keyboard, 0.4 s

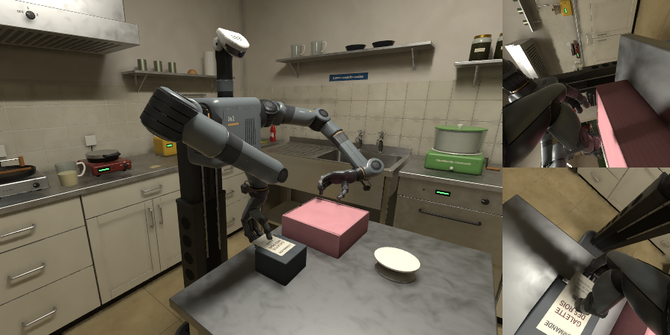R 30 428 735, 44 81 -38, -62 58 52, 39, tips 16 19 124, 26 75 125, 6 75 125, -15 75 121. L 322 390 1013, -59 47 -66, 79 13 -60, 60, tips 17 -9 123, 27 -85 124, 6 -85 124, -16 -85 121. Base. Camera 512, 0 26 97, 100 1 0

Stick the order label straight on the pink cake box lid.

R> d2 r1 s1 x17 thumb 0 10 0 index -2 -9 0 middle 0 -7 0 ring 1 -8 0
